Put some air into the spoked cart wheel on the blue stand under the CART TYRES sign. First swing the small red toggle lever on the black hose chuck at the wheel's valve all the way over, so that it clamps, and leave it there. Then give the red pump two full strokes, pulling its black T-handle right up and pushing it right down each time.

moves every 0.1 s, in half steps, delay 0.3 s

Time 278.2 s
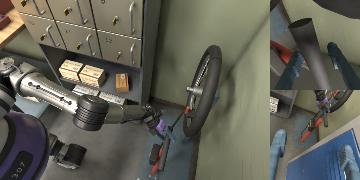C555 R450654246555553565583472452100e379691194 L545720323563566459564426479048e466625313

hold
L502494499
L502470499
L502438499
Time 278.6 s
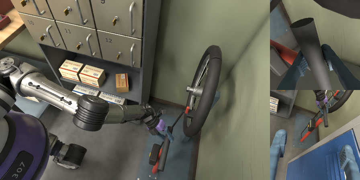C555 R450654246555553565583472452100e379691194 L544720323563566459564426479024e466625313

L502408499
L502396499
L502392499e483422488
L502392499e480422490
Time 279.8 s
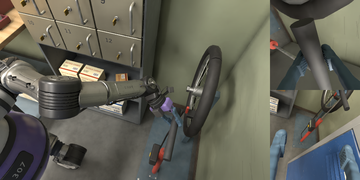C555 R450654246555553565583473452100e379692194 L544669323562567460565427479024e455591306

L502390499
L502392499
L500412500
L500436500
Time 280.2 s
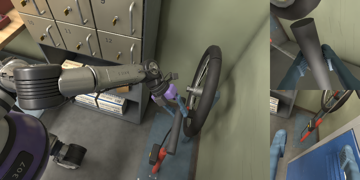C555 R450654246555553565583473452100e379691194 L544647323562568460565427478024e448580306

L500464500
L500476500
hold
hold
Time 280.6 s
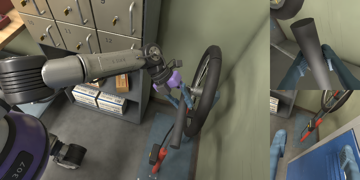C555 R450654246555553565583473452100e379691194 L544633323562568460565427478024e444574306

L500510500
L500544500
L500588500e527530502
L498618501e532540503
L498626501501500502500e538550503
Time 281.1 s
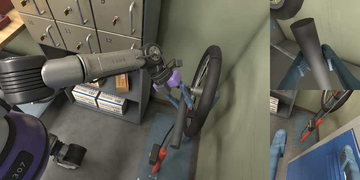C555 R450654246555553565583472452100e379691194 L544633323563567460564426479024e444574306

L498630501e540558502
L498626501e538558503
L498618501e534558501
L497602500e527548502
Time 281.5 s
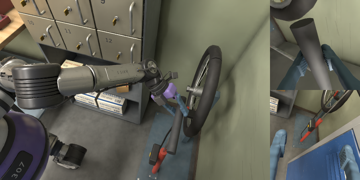C555 R450654246555553565583472452100e378691194 L545651323564564459562424479024e449581307

L496590501
L496582501
L496582501
L496580501
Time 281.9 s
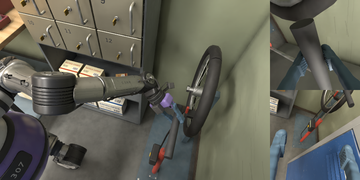C555 R449654245555553565583472452100e378691194 L545665323566562458560423480023e455588307

L496580501
L496580501
L496578501
L496578501
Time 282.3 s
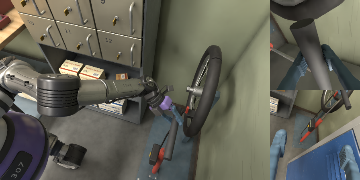C555 R449654245555553565583472452100e378692194 L545669323566562458560423480023e456591307

L496578501
L496576501
L496576501
L496576501
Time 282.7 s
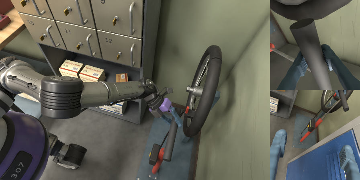C555 R449654245555553565583472452100e378691194 L545673323566562458560423480023e457593308

L496576501
L496576501
L496574501
L496574501
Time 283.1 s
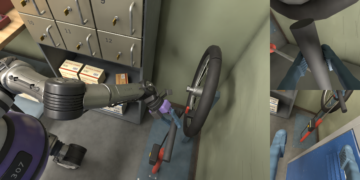C555 R449654245555553565583472452100e378691194 L545676323566562458560423480023e458595308

L496574501
L496574501
L496574501
L496574501
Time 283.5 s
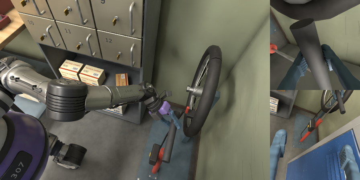C555 R449654245555553565583472452100e379691194 L545679323566562458560423480023e459597308

L496572501
L496572501
L496572501
L496572501
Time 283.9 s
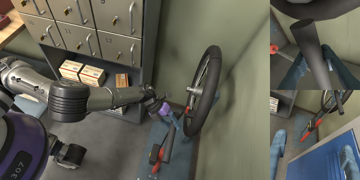C555 R449653245555553565583472452100e379691194 L545681323566562458560423480023e459599308

L496572501
L496572501
L496572501
L496570501
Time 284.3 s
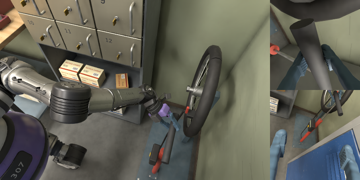C555 R449653245555553565583472452100e379691194 L545684323566562458560423480023e460600308

L496570501e512530506
L496570501e512532506
L496570501e511532504
L496570501
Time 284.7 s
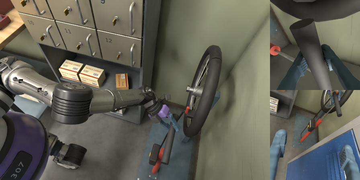C555 R449653245555553565583472452100e379691194 L545686323566562458560423480023e461602308

L496570501
L496570501
L496570501
L496568501
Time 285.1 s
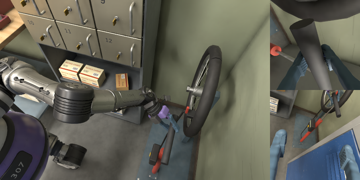C555 R449653245555553565583472452100e379691194 L545687323566562458560423480023e461602309

L496568501
L496568501
L496568501
hold
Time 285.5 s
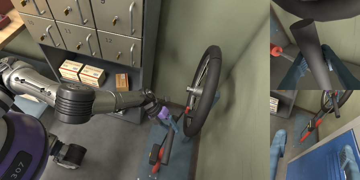C555 R449653245555553565583472452100e379691194 L545689323566563458560423480023e462604309

hold
hold
hold
hold
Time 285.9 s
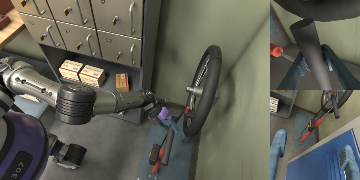C555 R449653245555553565583472452100e379691194 L545691323565563458561423480023e462605309

L496560501
L496564501
L496566501
L496566501
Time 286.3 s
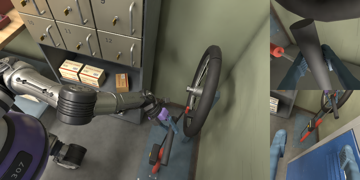C555 R450654246555553565583472452100e379691194 L545692323565563458561423480023e462605309

L496566501
L496566501
L496566501
L496566501
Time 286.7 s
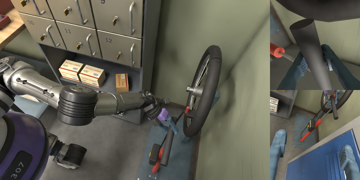C555 R449653245555553565583472452100e379691194 L545693323565563458561423480023e462606309

L496566501
L496566501
L496566501
L496566501
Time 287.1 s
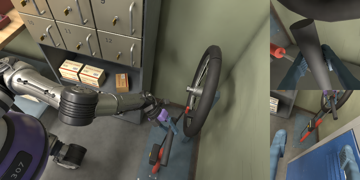C555 R449653245555553565583472452100e379691194 L545695323565563458561423480023e463607310

L496566501
L496566501
L496564501
L496564501
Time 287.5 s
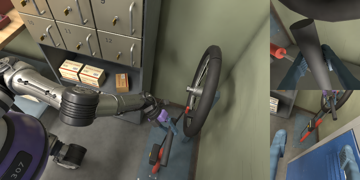C555 R449653245555553565583472452100e379691194 L545696323565563458561423480023e463609310

L496564501
L496564501
L496566501
L496566501
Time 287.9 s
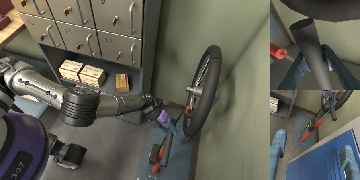C555 R449653245555553565583472452100e379691194 L545697323565563458561423480023e463609310

L496566501
L496564501
L496564501
L496564501
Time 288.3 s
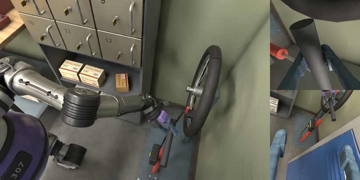C555 R449653245555553565583472452100e379691194 L545698323565563458561423480023e464611310

L496564501
L496564501
L496566501
L496566501
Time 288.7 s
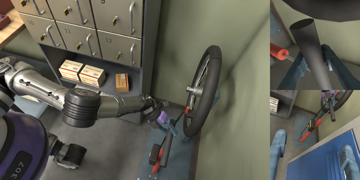C555 R449653245555553565583472452100e379691194 L545700323565563458561423480023e464611310

L496566501
L496566501
L496566501
L496564501
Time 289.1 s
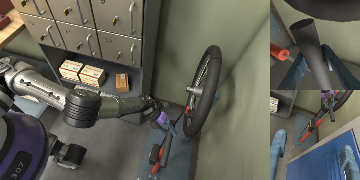C555 R449653245555553565583472452100e379691194 L545701323565563458561423480023e464613310

L496564501
L496564501
L496564501
L496564501
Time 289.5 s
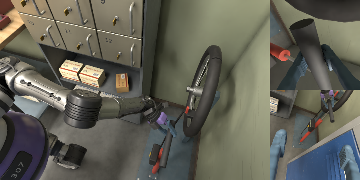C555 R449653245555553565583472452100e379691194 L545702323565563457561423480023e464613310

L496564501
L496564501
L496564501
L496564501
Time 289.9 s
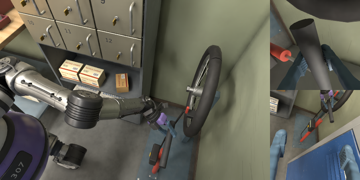C555 R449653245555553565583472452100e379691194 L545704323565563457561423480023e464614311

L496566501
L496566501
L496564501
L496564501
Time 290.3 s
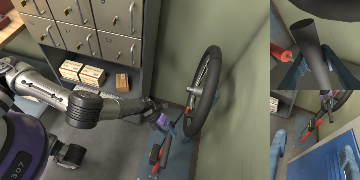C555 R449653245555553565583472452100e379691194 L545705323565563457561423480023e465616311

L496564501
L496564501e505528506
Re499498498 L496566501e506530511
L496564501
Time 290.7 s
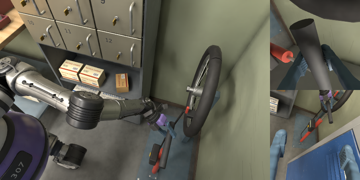C555 R449653245555553565583472452100e379691194 L545706323565563457561423480023e465617311

L496562501
hold
hold
hold
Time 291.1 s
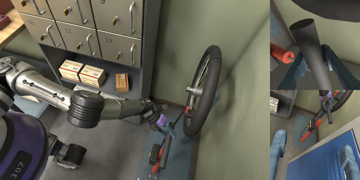C555 R449653246555553565583472452100e378691194 L545708323565563457561423480023e465617312

hold
L496558501
L496564501
L496566501
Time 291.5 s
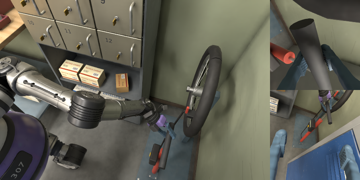C555 R449653246555553565583472452100e378691193 L545709323565563458561423480023e465618312

L496566501
L496566501
L496566501
L496566501
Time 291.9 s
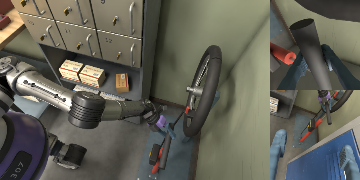C555 R449653245555553565583472452100e378691194 L545710323565563458561423480023e466619312

L496566501
L496566501
L496566501e498540497
Re502500499 L496566501e495548494
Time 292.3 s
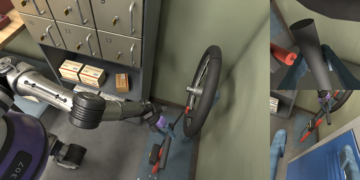C555 R449653245555553565583472452100e378691194 L545711323565563457561423480023e466620313

L496566501e494544492
Re499500498 L496566501e497542500
L496564501
L496564501
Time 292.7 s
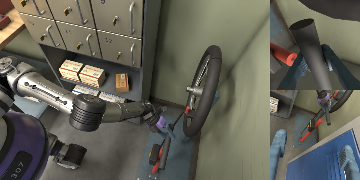C555 R449653245555553565583472452100e379691193 L545713323565563457561423480023e465622312

L496564501
L496566501
L496566501
L496564501
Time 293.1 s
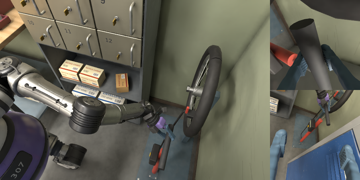C555 R449653246555553565583472452100e378691193 L545714323565563457561423480023e465624311

L496564501
L496564501
L496564501
L496564501
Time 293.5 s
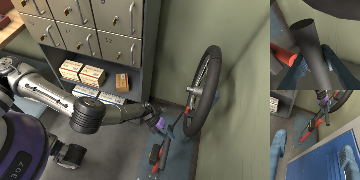C555 R449653245555553565583472452100e378691193 L545715323565563457561423480023e465625311

L496564501
hold
hold
hold
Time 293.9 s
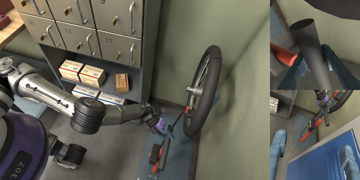C555 R449653245555553565583472452100e378691193 L545717323565563457561423480023e465626312

hold
hold
hold
hold
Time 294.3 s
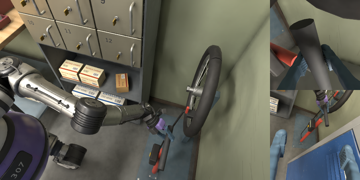C555 R449653246555553565583472452100e378691193 L545718323565563457561423480023e465627312

hold
hold
hold
L496542501
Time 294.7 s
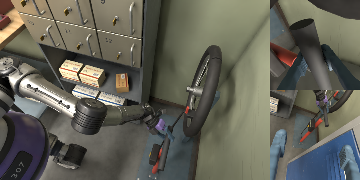C555 R450654246555553565583472452100e379691193 L545719323565563458561424480022e465628312

hold
hold
hold
hold
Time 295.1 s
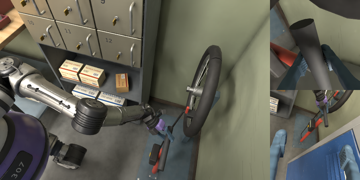C555 R450654246555553565583472452100e379691193 L545721323565564458562424479023e465629312

L494498502
L494464502
L494422502
L494396502e491424482
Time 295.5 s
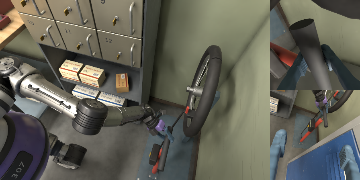C555 R450654246555553565583472452100e379691193 L545721323565564458562424479022e465629312

Re499502506 L494394502e486420485
L494394502e483422488
L494394502e479426489
L494392502e477430490
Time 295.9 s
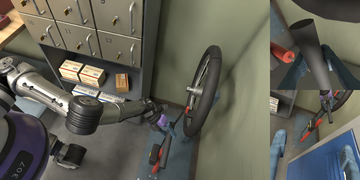C555 R450654246555553565583473452100e378691193 L545704323564565459563425479022e463618308

L494392502e475436491
L494392502e473438495
L494392502e472440497
L494392502e472444499
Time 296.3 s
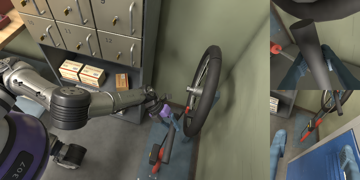C555 R450654246555553565583473452100e379691194 L545681323564566460563426479022e458601305

L494392502e471446502
L494390502e471450502
L494388502e472454504
L494394502e475458507
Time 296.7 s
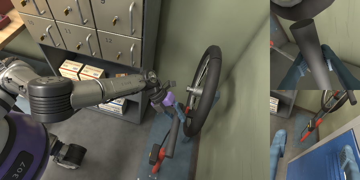C555 R451654246555553565583473452100e379691194 L545659323563566460564426479022e452588303

L494414502e478458514
L494438502e483460521
L494464502e491474517
Le495486509
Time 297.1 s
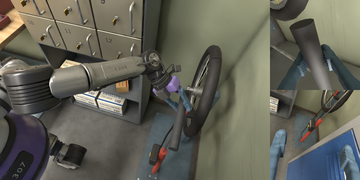C555 R451654246555553565583473452100e379691194 L545637323563567460564426479022e445579304

hold
hold
L496508501
L498542501
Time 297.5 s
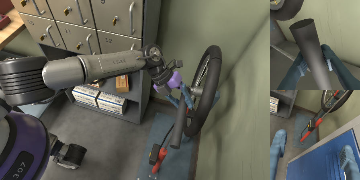C555 R451654246555553565583473452100e379692194 L545633323563567460565427478022e443574306

L498586501
L498614501
L498624501e539550505
L498628501e541554506
L498622501e538556506
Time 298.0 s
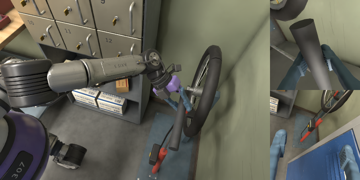C555 R450654246555553565583472452100e379691194 L545641323563566460564426478022e446577306

L498614501e534554504
L498596501e525546503
L498584501e520538502
L497580502e518538501
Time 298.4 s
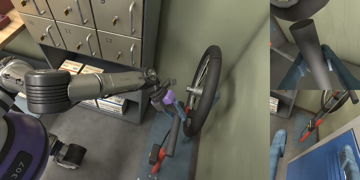C555 R450654245555553565583472452100e379692194 L545660323565564459562424479022e453586307

L497580502e518536501
L497578502e517534502
L497578502e517536502
L497576502e517536502
